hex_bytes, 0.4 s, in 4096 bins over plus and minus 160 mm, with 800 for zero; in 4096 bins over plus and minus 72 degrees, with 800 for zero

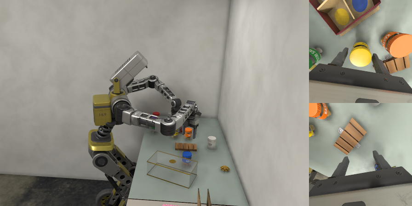R 243 804 1555, 1 100 0, 77 0 -64, 72. L 169 869 1770, 0 100 0, 70 0 -71, 72. Base. Camera 938, 1 35 94, 100 -2 0

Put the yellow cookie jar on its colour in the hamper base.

8008008008008008005768028017FF80080080095F800800800
